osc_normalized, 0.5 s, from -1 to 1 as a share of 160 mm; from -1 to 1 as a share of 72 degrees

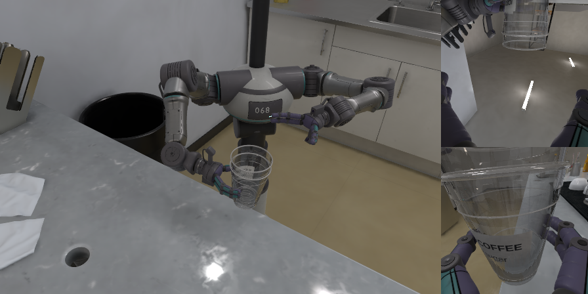R 489 -158 100, 58 81 -8, 81 -58 1, 66, tips 0 -41 96, 8 37 97, -8 35 96. L 422 -34 184, 44 -90 7, 90 44 2, 83, tips 0 63 87, 8 -63 88, -8 -63 88. Camera 1073 -309 653, -79 14 -60, 17 99 0

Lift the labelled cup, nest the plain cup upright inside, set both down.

[0.181, -0.184, -0.109, 0.001, 0.001, -0.202, -0.22, 0.000, 0.000, 0.000, 0.000, 0.000, 0.000, 0.000, 0.000, 0.000, -0.074, 0.160, 0.041, 0.000, 0.000, 0.000, -0.99, 0.000, 0.000, 0.000, 0.000, 0.000, 0.000, 0.000, 0.000, 0.000]
